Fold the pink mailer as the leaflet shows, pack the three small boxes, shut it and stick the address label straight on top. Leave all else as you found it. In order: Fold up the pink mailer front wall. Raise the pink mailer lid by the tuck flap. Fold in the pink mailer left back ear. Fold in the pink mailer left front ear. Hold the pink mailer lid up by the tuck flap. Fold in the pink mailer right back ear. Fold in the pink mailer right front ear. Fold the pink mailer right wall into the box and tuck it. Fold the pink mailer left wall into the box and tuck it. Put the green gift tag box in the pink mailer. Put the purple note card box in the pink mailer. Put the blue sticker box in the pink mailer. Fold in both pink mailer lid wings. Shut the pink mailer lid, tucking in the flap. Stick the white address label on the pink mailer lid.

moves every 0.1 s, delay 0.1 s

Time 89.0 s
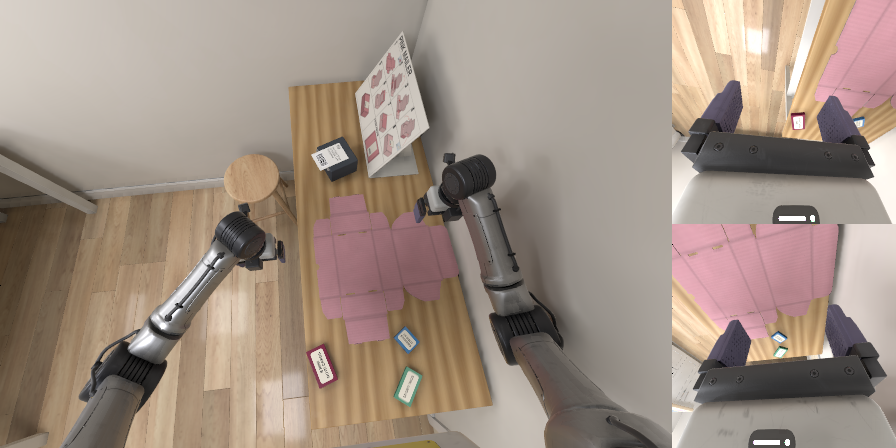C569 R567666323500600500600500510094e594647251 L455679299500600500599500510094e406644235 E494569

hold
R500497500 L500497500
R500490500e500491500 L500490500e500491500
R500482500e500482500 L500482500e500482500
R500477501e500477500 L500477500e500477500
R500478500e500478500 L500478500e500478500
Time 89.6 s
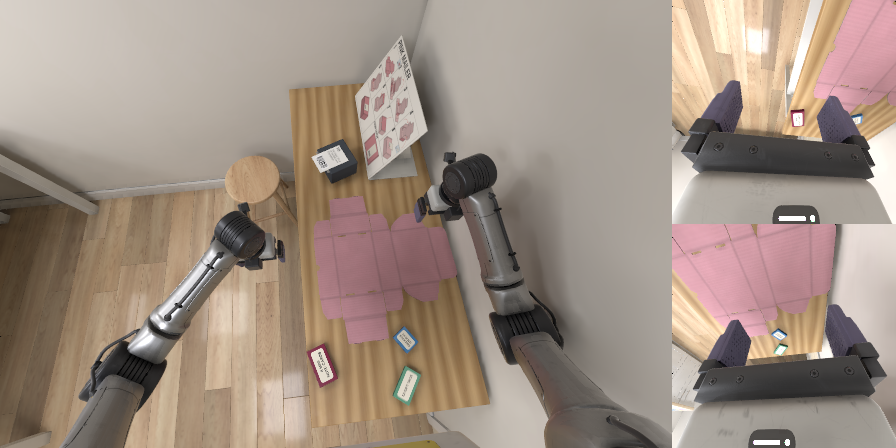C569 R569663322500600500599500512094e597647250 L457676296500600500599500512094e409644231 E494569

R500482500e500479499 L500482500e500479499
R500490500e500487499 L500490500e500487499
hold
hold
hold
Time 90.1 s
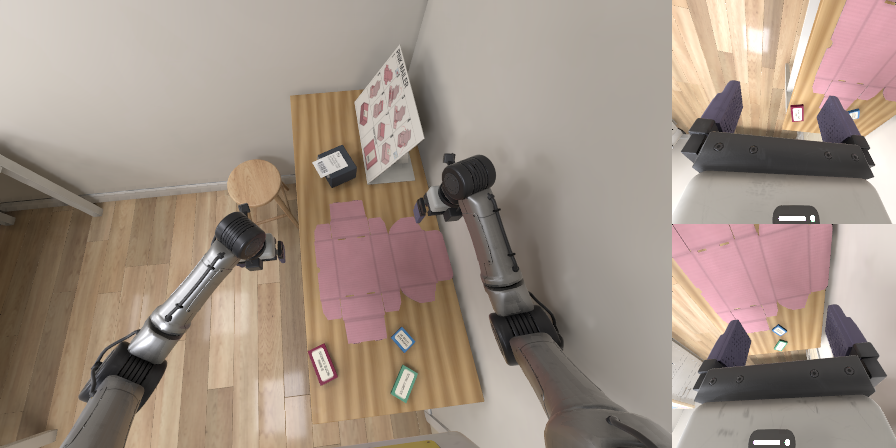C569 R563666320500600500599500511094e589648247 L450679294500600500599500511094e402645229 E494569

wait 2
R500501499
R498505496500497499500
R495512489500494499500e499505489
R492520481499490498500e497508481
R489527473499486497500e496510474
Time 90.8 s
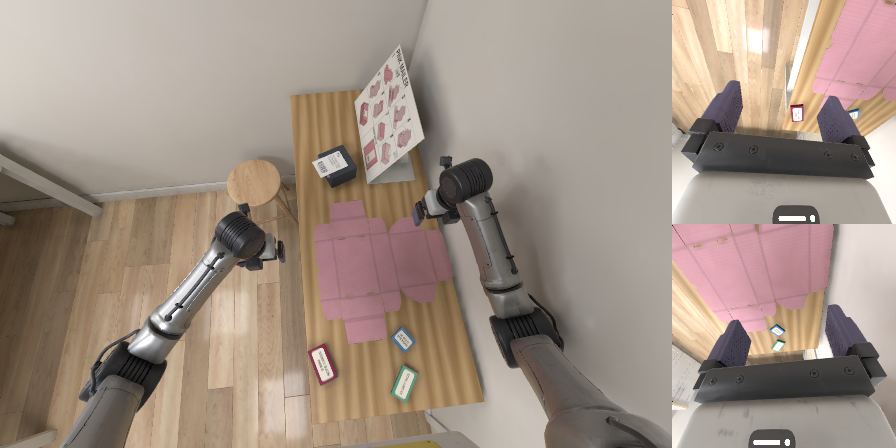C569 R562668318501600500599499515094e589648245 L450679294500600500599500511094e402645230 E494569

R486532466499482497500e496512467
R483536459498479497500e496513461
R481538451498476498500e495512455
R479537445498473498500e495510449
R477534439498471499500e495507445
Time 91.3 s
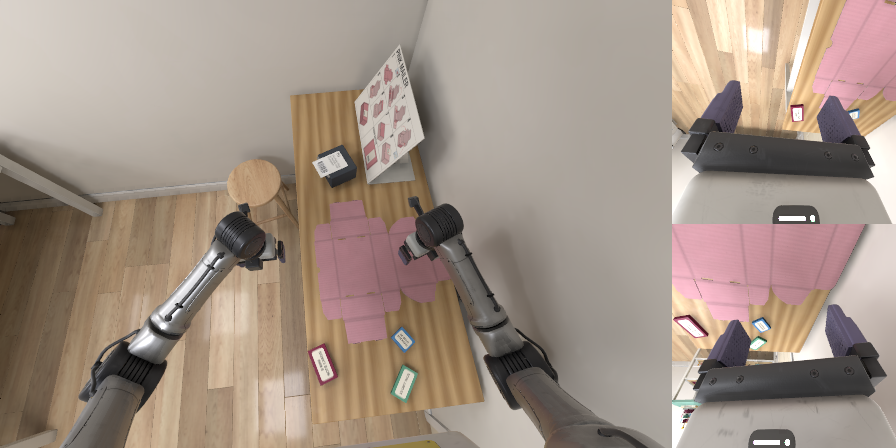C569 R554686298506600499587495548094e587655226 L450679294500600500599500511094e402645230 E494569

R476530435498471500500e495503443
R476524433498471501500e495499442
R476518434498472502500e494496443
R476513437499473502500e494492446
R477508441499475503500e495489450
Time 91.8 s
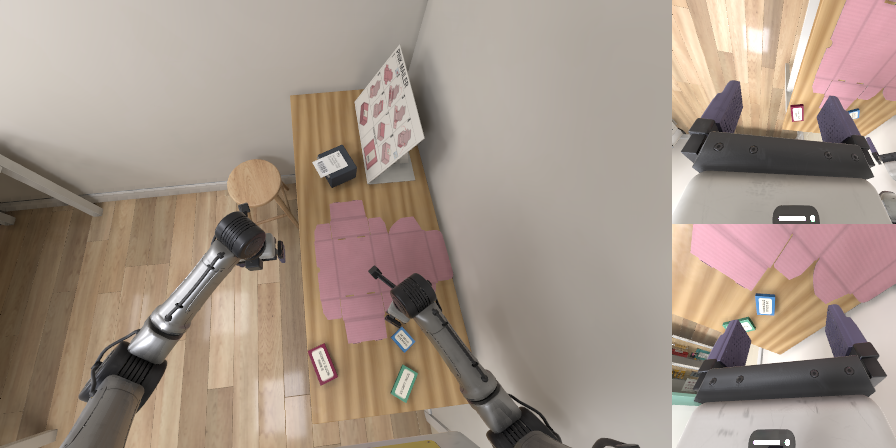C569 R541701263507600499550497587094e584656196 L450679294500600500599500511094e402645230 E494569

R480503446499478503500e495488455
R483499453499481503500e496488461
R485497462499484503500e496488468
R489496471500488503500e497489476
R492497480500491502500e498492483
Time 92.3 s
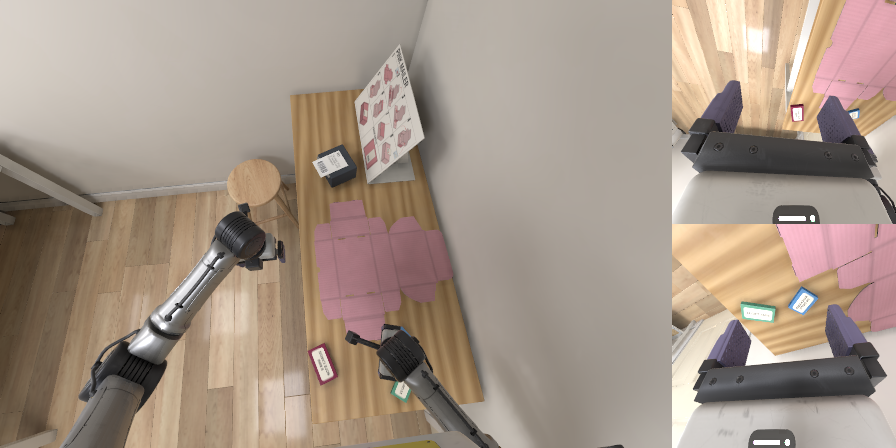C569 R530702236502600500512500599094e581649173 L450679294500600500599500511094e402645230 E494569

R496499489e499496491
R498499497e499499497
R500499500500500500500
hold
hold
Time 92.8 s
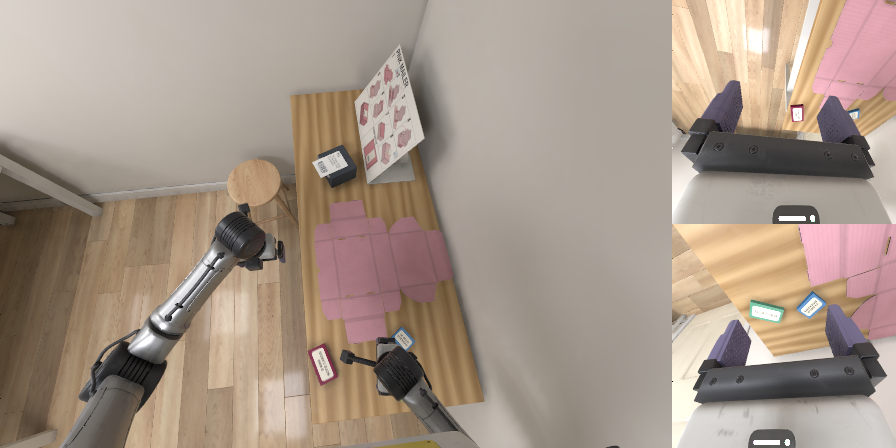C569 R528701230500600500504500600094e581647168 L450679294500600500599500511094e402645230 E494569

hold
L501502498500502500500
L502507492500507501500
L503513483500513502500e500504487
L505518475500519502500e501507480
L508521467499524502500e500508476
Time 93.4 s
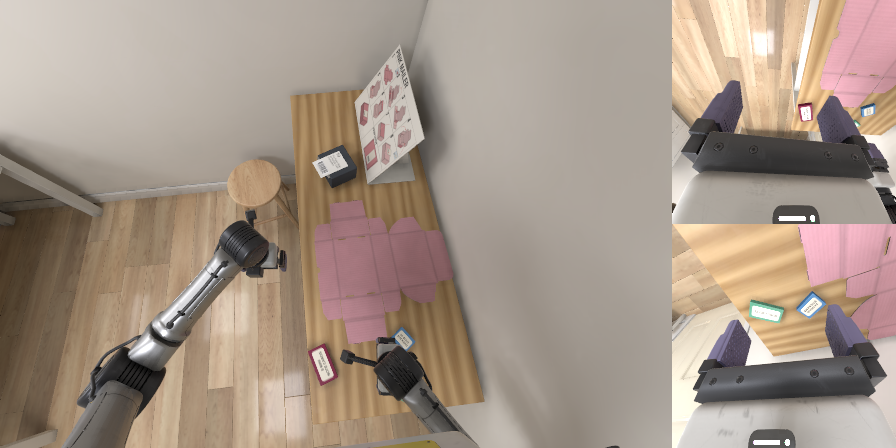C569 R528701230500600500504500600094e581647168 L451683289498600500600502497094e401646227 E494569

L509524460499529503500e499507472
L511525454499534502500e498507467
L513524448498537501500e498506464
L515522444498540501500e498504462
L516518443498540500500e498502462
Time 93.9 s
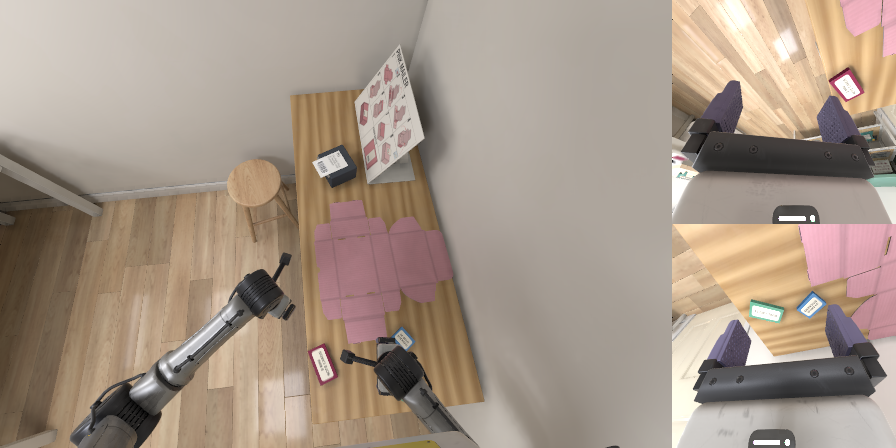C569 R528701230500600500504500600094e581647168 L457696265494600500580505440094e400649211 E494569

L516515442498540499500e498501461
L515510444498538499500e498499463
R500500500 L515506448498534498500e498497467
L514503454499530497500e498496471
L511500462499525497500e498496475
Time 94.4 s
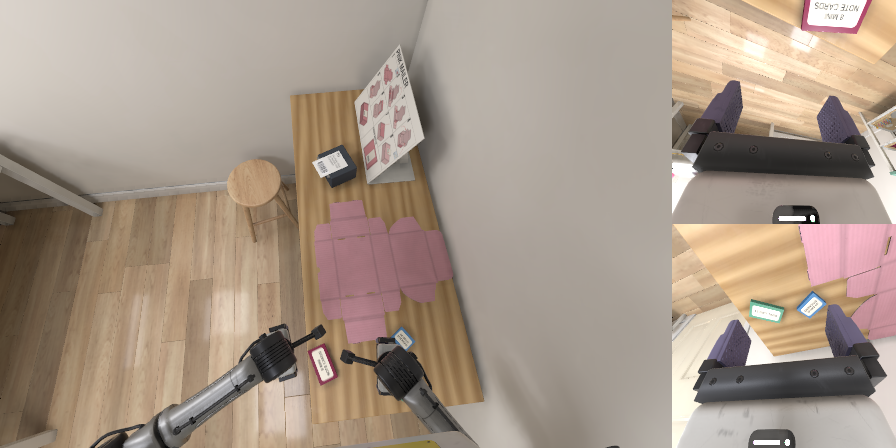C569 R528701230500600500504500600094e581647168 L465702235497600500523501403094e399649191 E494569

L509499471499520498500e499497481
L506499481500513499500e500498488
L503499490500506499500e500499494
Le500499498
L500500500
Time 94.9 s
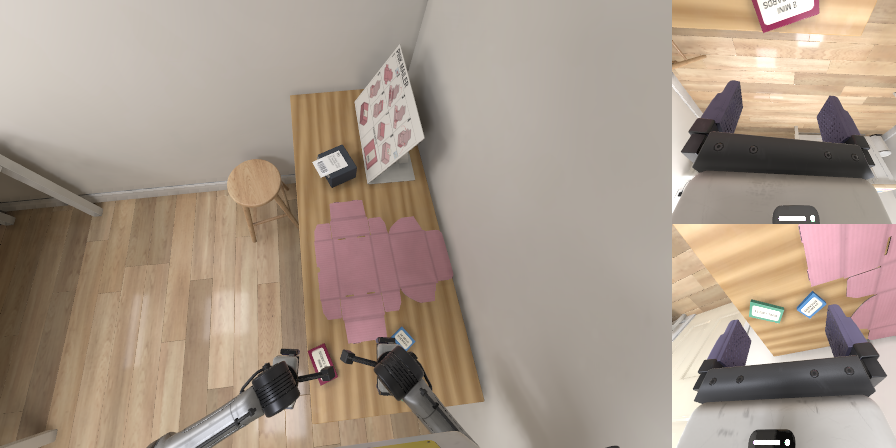C569 R528701230500600500504500600094e581647168 L468701224500600500496500400094e399648182 E494569

L500501500500500500500
hold
B500500499
B502500494
B506500487
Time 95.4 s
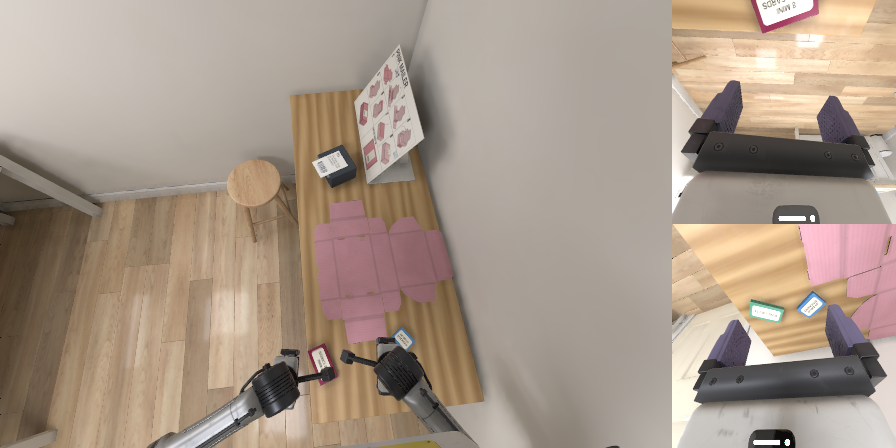C569 R528701230500600500504500600094e581647168 L469701224500600500496500400094e399648182 E494569

B510500479
B513500471
B516501463
B520501456
B524502450
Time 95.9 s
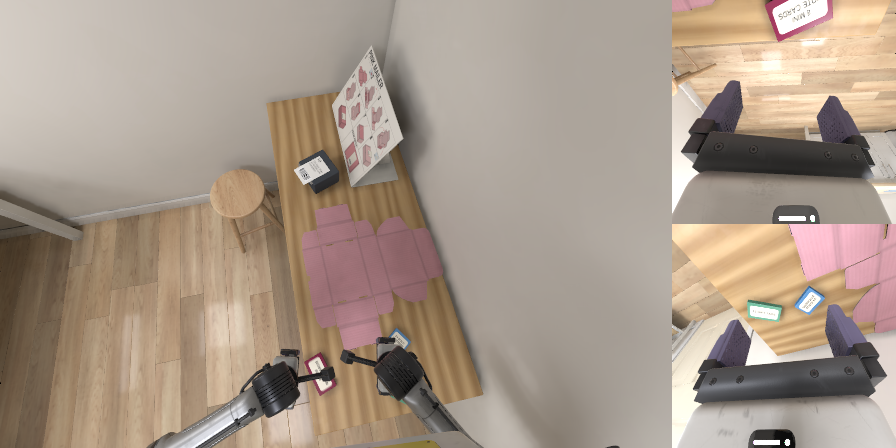C568 R526698232500600500506500600094e578644170 L466698227500600500494500400094e396644184 E494569

B527504443
B530505438
B532506433
B535509428
B537512424
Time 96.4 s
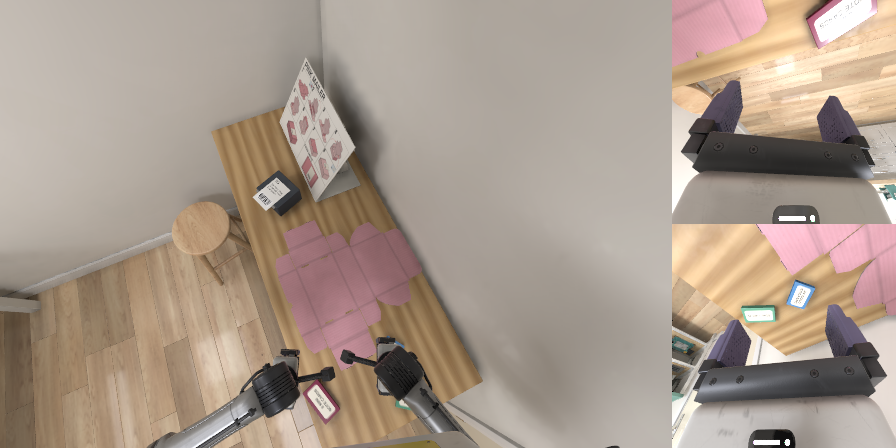C569 R530700235500600500507500600094e583646172 L470700230500600500494500400094e401646185 E494569

B538515421
B539518419
B539520418
B538523416
B536525416
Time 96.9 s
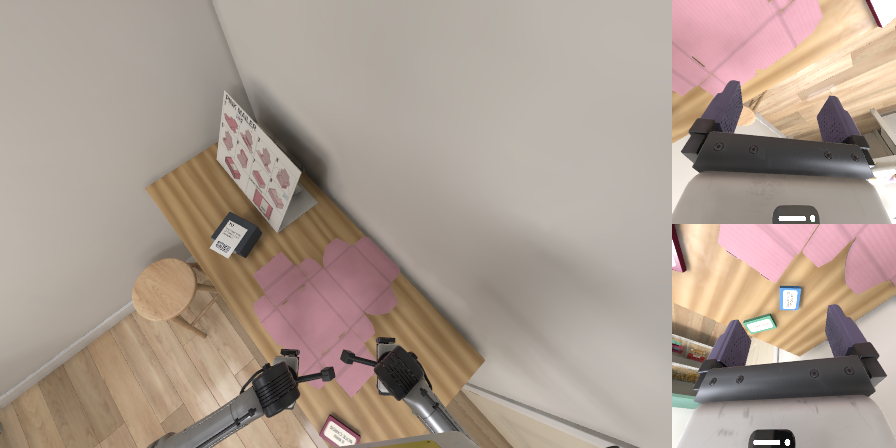C569 R534704236500600500507500600094e587650173 L474704231500600500493500400094e405650186 E494569

B534527417
B532529419
B529530421
B526530423
B522529426
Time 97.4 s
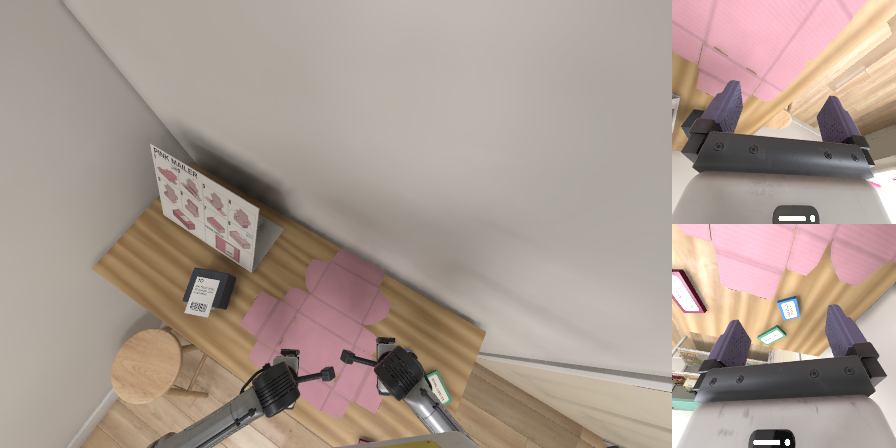C569 R528701234500600500507500600094e582647171 L468701228500600500493500400094e399647184 E494569

B519527431
B516526437
B512524442
B510521448
L501500500 B508519454
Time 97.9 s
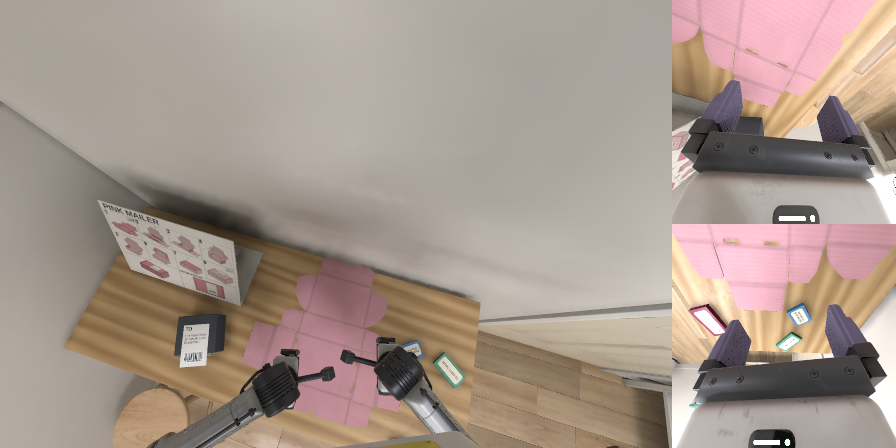C569 R527702232500600500505500600094e582648171 L468702226500600500495500400094e399648182 E494569

B506516461
B504513469
B503510476
B502506484
B501503492
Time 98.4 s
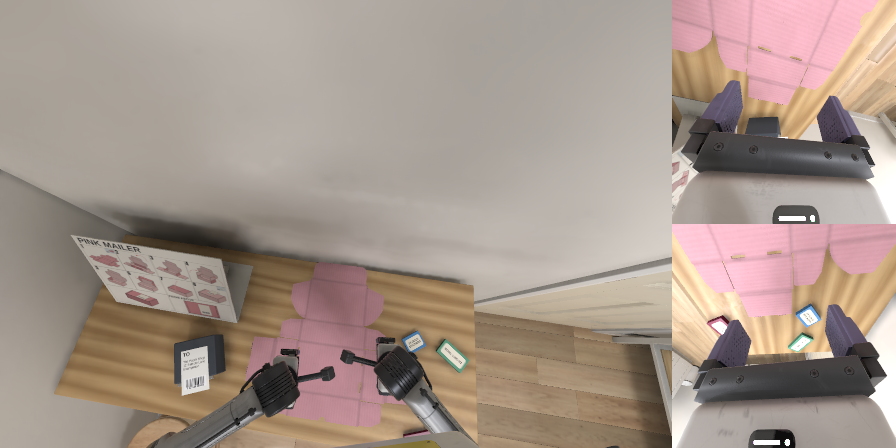C569 R533700230500600500505500600094e586646168 L473700224500600500495500400094e404647182 E494569

hold
hold
hold
hold
E506500
E519500
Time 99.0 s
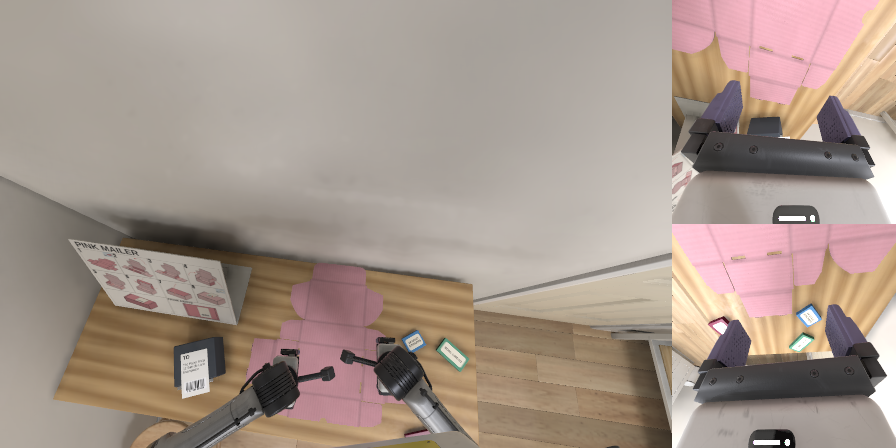C569 R533700230500600500504500600094e586646168 L474700224500600500496500400094e404647182 E494569

E529500
E525500
hold
hold
hold
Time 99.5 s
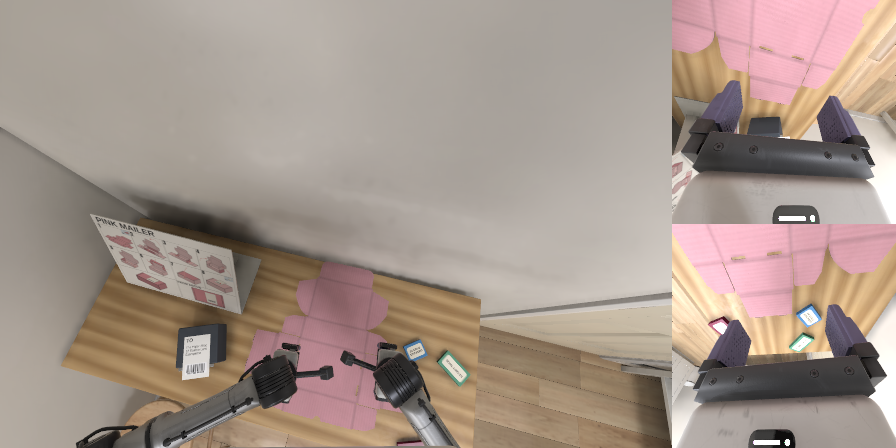C569 R533700227500600500515500599094e579646160 L473700227500600500486500401094e399647192 E500569

hold
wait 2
R487508487501501500461 L514510502496501501460
R473516473503502499500 L527520504492502502460
R468520466503502499500 L534524504490502502460
R468520467503502500500 L532524504490503502500
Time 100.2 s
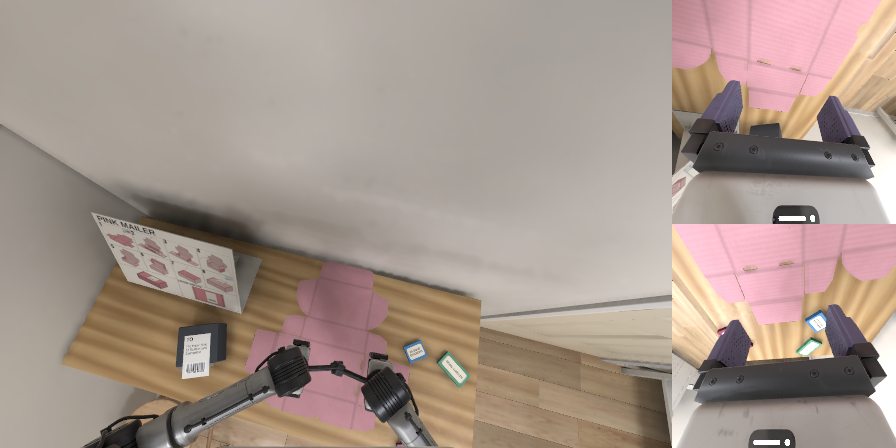C569 R526705219501600503517497598094e575645156 L480706228498600493483492402094e405650196 E500569

R468519468503502500500 L532524505491503501460
R468519468503502500500 L532524505491502501460
R468519468503502500500 L532524504491502502460
R469519469503502499500 L531524505491502502460
R470522470503502499500 L527526503492502501460
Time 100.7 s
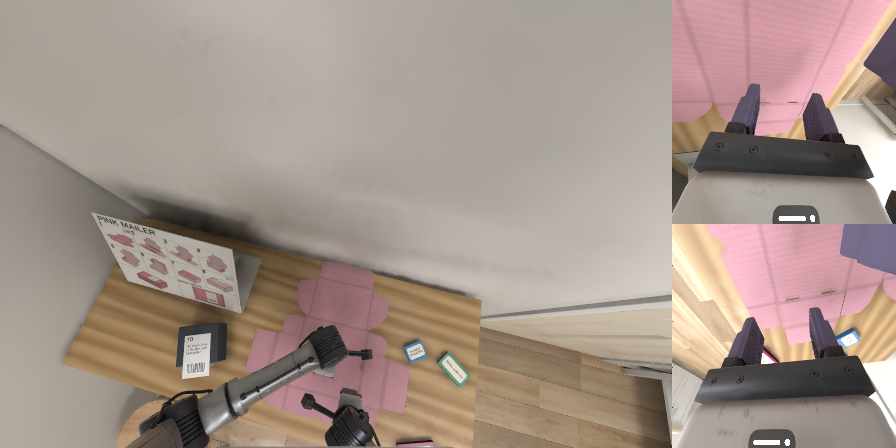C569 R508715202502600508521491597055e565640147 L498719230494597475480474406050e427658204 E500569

R471525471502502500500 L521528503494501501460
R479528479 L514528502496501501463
R488530488501501500500 L509527501
R495532496 L504527501
R498530499 L501525500500500499500
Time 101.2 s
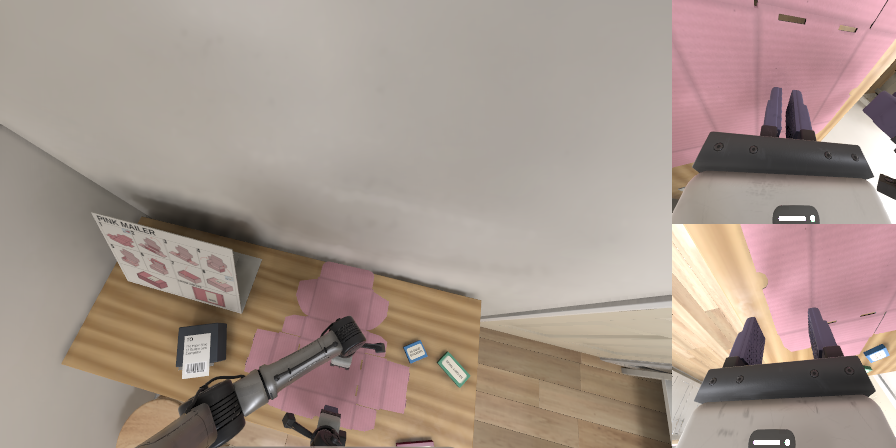C569 R497729192503599511523488597055e554640147 L506733231492594467478466409010e443659211 E500569

R500518501 L500519501
R500506501 L500512501500500500500
L500508500
L500507500
L500506500
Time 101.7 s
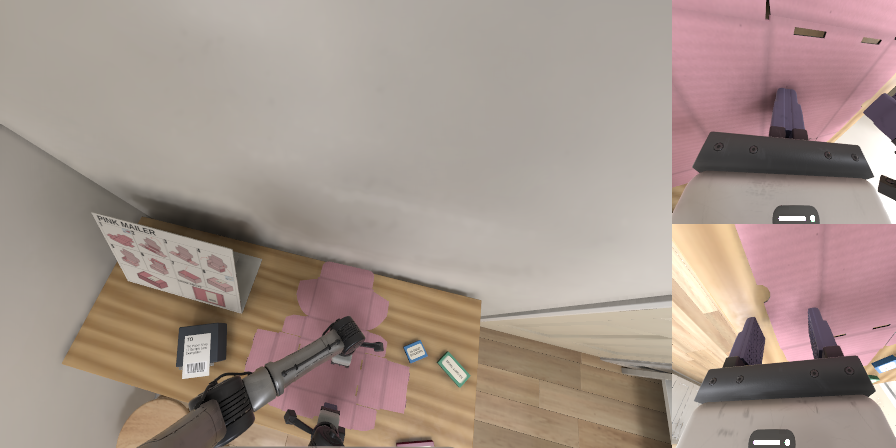C569 R497737191503599512523488596055e552643152 L506742231492594467478466409000e448659213 E500569

hold
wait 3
R502499500
hold
hold
hold
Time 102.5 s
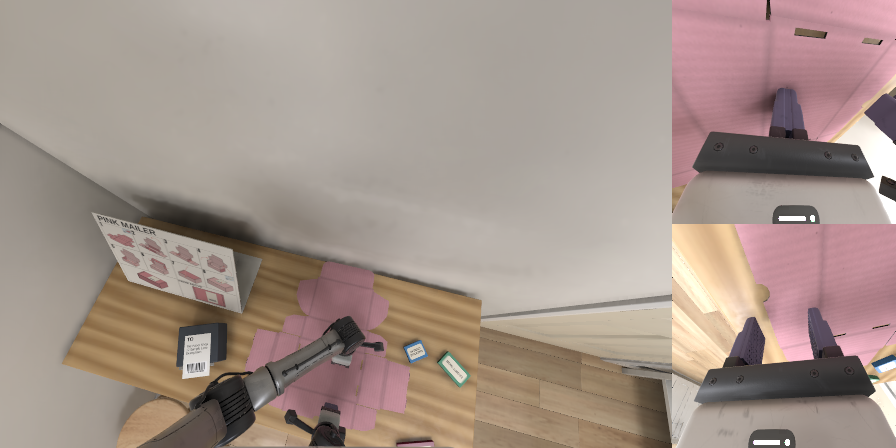C569 R497737191503599512523488596055e552643152 L507742231492594466478466409000e448659213 E500569

R500508501 L500506500
R501516501 L500507500
R501515502
R502510502
R502505504
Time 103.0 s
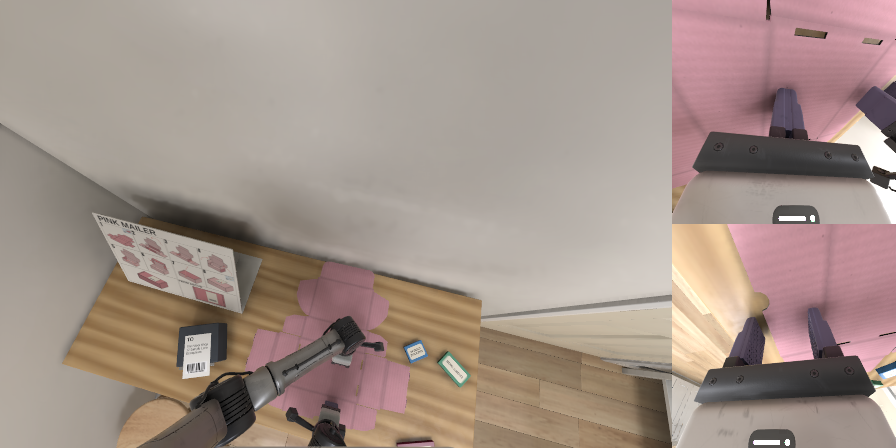C569 R497742192503599512523488596055e551644155 L507742231492594466478465409000e448659213 E500569

R503504507
R505503514
R506503520
R505503518
R504502512
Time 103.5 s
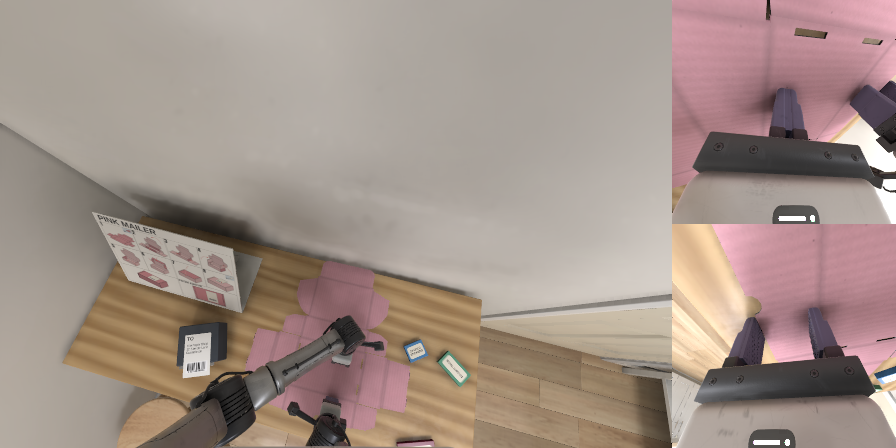C569 R497742194502600509523491597057e551646157 L507742232492594467478466409000e448659213 E500569

R504497512
R504491512
R503485511
R503483511
R503481513
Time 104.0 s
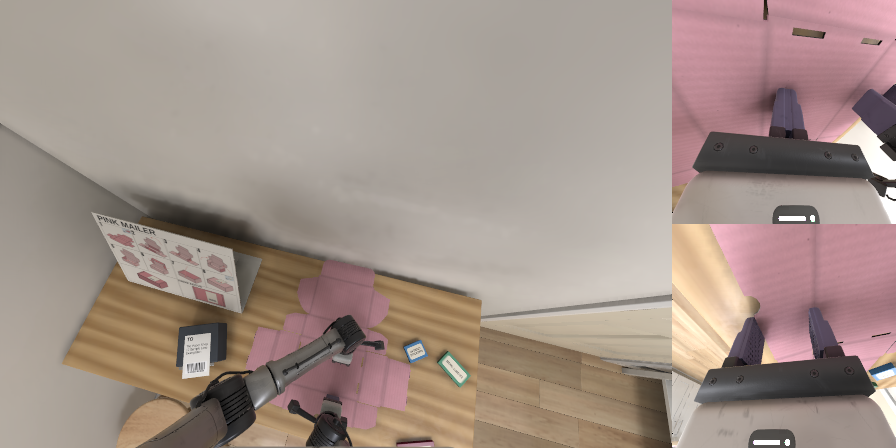C569 R498739196503600509523490597057e552645155 L507742232492594467478467408000e448659214 E500569

R503481513
R501485503
R497493483
R496510478
R496526485
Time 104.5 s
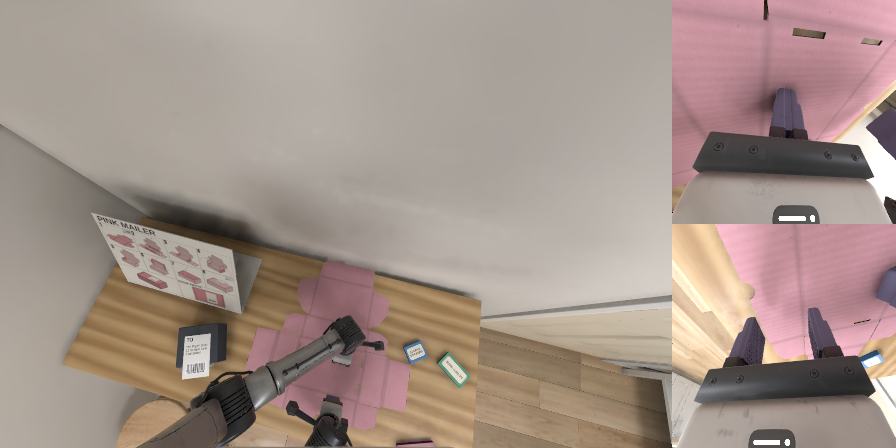C569 R498732196503599511523488597055e554642151 L507742232492594467478466408000e448659213 E500569

R498527493
R500518499
R503509507
R504501512
R503493511
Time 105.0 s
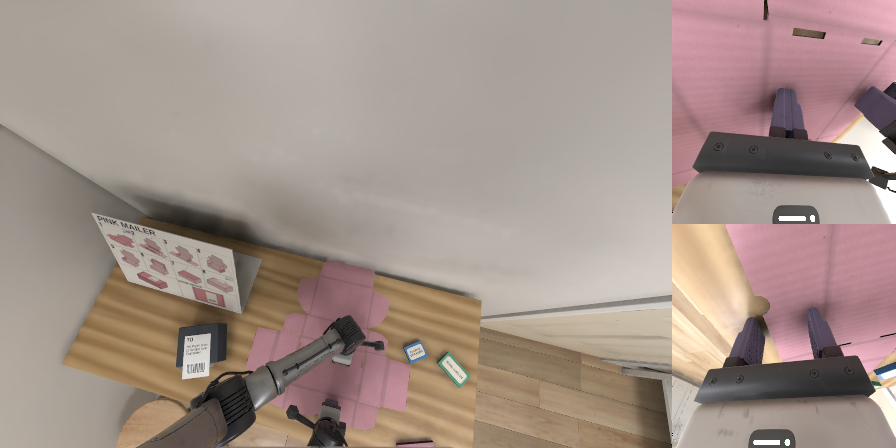C569 R497742194503599512523488596055e551645155 L507742232492594467478466408000e448659213 E500569

R502486507
R503483510
R503482514
R504484517
R505487520
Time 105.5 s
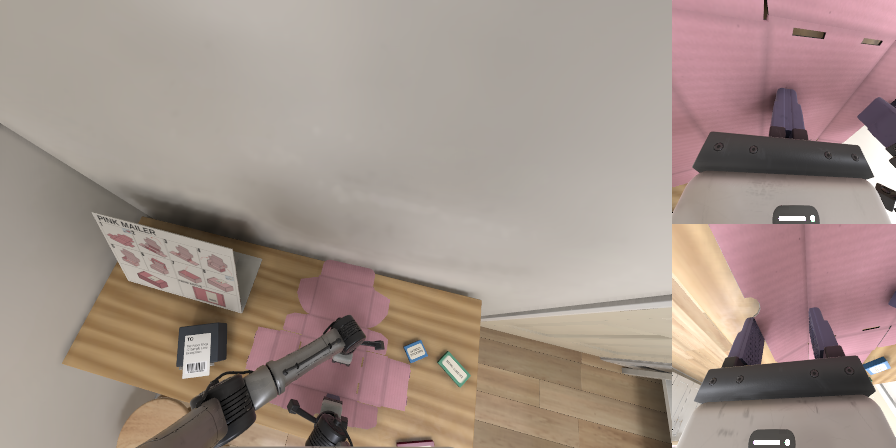C569 R498736197503599510523489597057e553644154 L507742232492594468478467408000e448659214 E500569

R506493523
R506499525
R506506524
R505511519
R504508512
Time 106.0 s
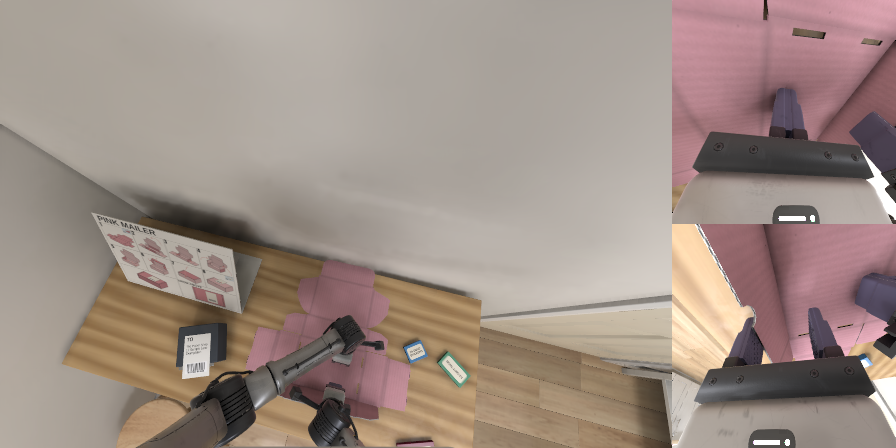C569 R500732206503599510523489597056e554646156 L507742232492594468478467408000e448659213 E500569

hold
hold
hold
R501501498500500500460
R500501494500500500460
R500501492500500500460
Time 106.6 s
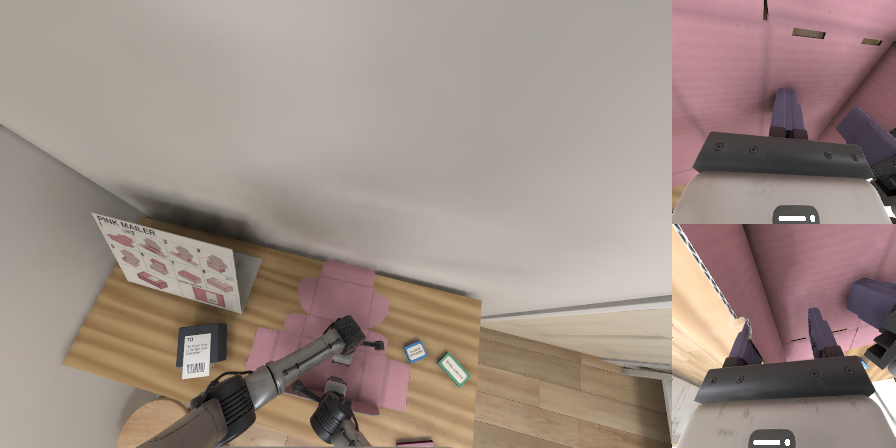C569 R501734209503599511523488597055e554647158 L507742232492594467478467408000e448659213 E500569

R500500492499500500460
R500500493499500500460
R500500493
R500500495
hold
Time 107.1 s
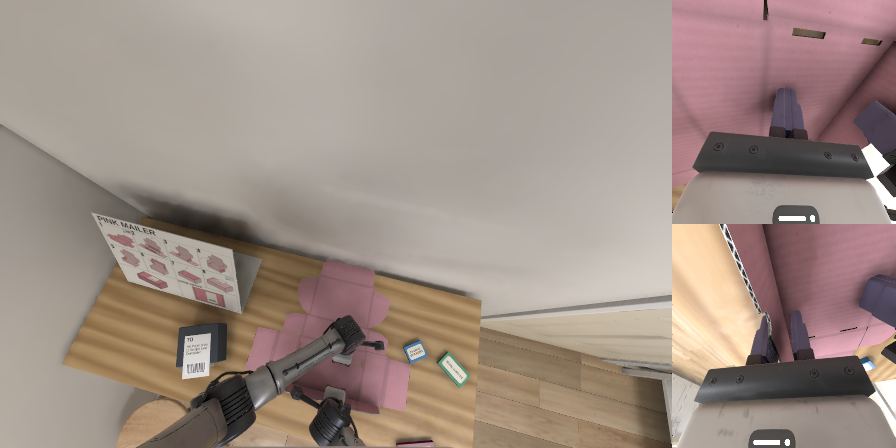C569 R500734205503599511523489597014e554646156 L507742232492594467478467408000e448659213 E500569

L498505496
L498502497
L500491507
R502500499499500500500 L502480520
R504500495496499501500 L501474532502498500500
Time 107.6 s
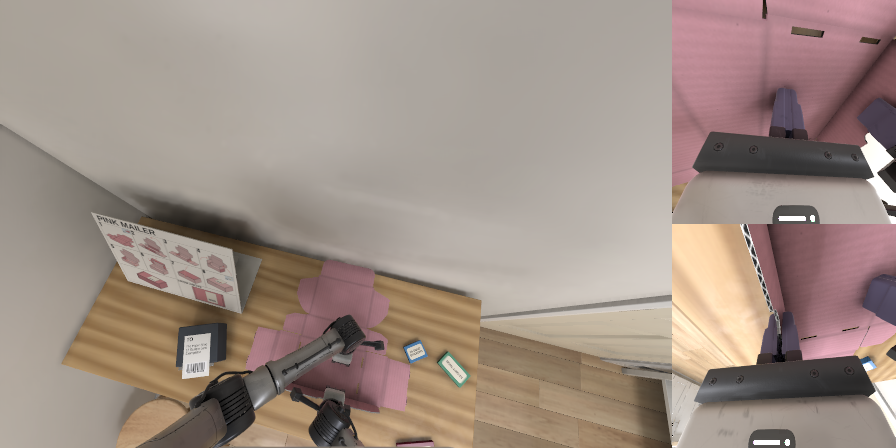C569 R500734204503599511523489597003e554646156 L507741233492594467478466409000e448659214 E500569

R508500489492496502500 L497475534504496499500
R510500482491494502500 L490479534507493499500
R511500479492493502500 L485482536509492499500
R511501477492493501500 L481483537510491499500
R512501477492493501500 L481483538511491499500
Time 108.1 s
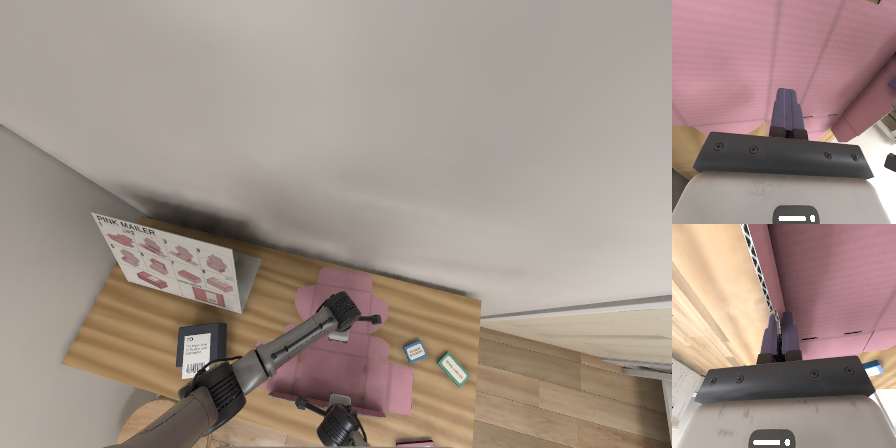C569 R505734198500600500515500599003e560645155 L504728251496597476486475404000e441658220 E500569

R512501477492492501500 L481484538511490499500
R511501478492492500500 L483485535510491499500
R509501482492494500500 L489491521506495500500
R508501487491495500500 L495497508503498500500
R506502495484497500500 L501500500
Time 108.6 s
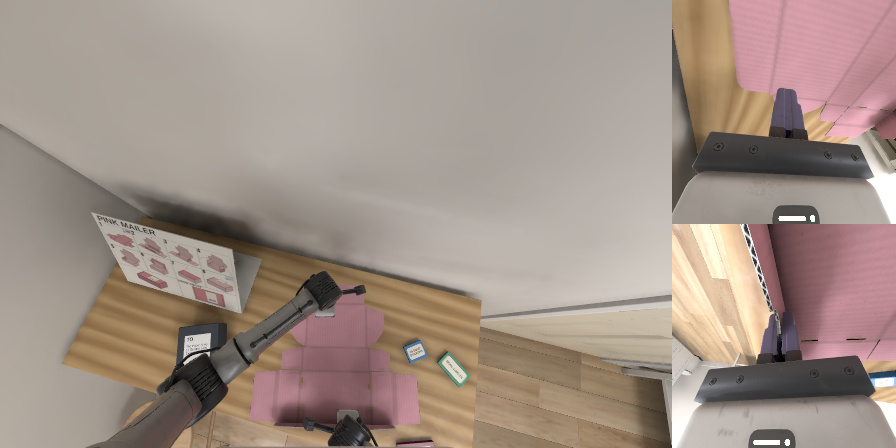C569 R510734186500599487501513599003e567644153 L495720269500600493501493400000e433657223 E500569

R502503504475499500500 L501501499500500500500
R499504510471500499500
R498504510470500499500 L500500501
R499505508471500499500
R499505507473501499500
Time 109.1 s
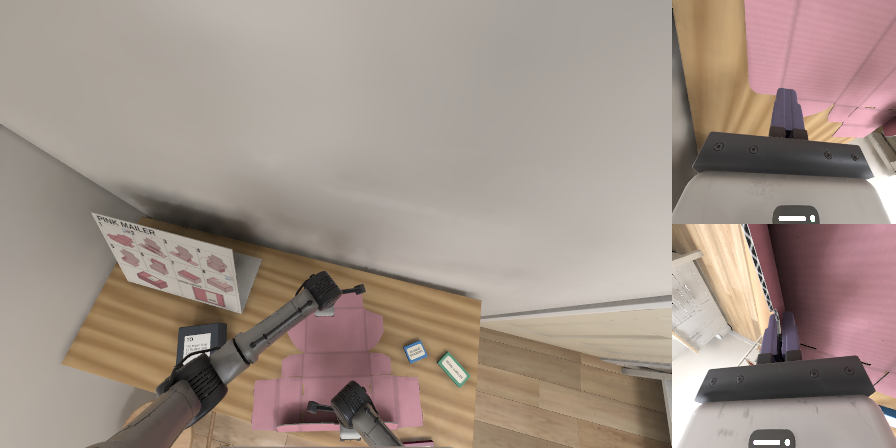C569 R512736187501585447499553585003e562651166 L495720269500600493501493400000e433657223 E500569

R500505506478501500500
R500504505483500500500
R500502502490500500500
R500501501497500500500
R500500498509500500500
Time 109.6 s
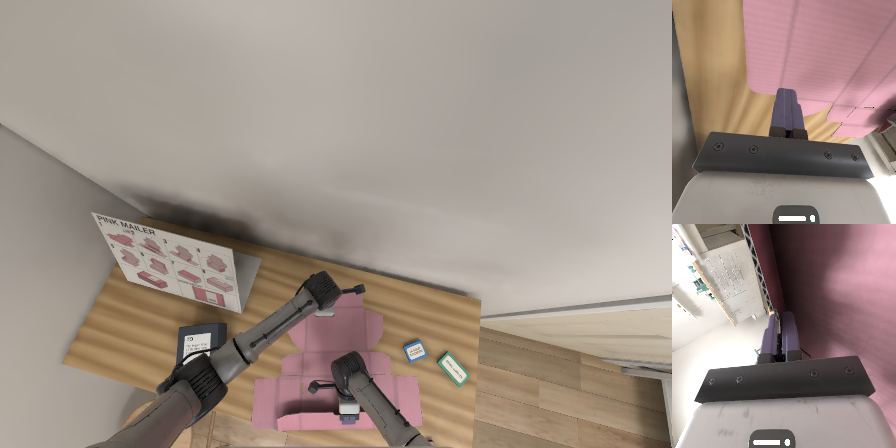C569 R511737190501562422499578562003e554656180 L495720269500600493501493400000e433657223 E500569

R501497495522500500500
R501495491531500500500e522484454 L500500499
R501495489534500500500e523480452
R500496489535500500500e522478456
R500498489535500500500
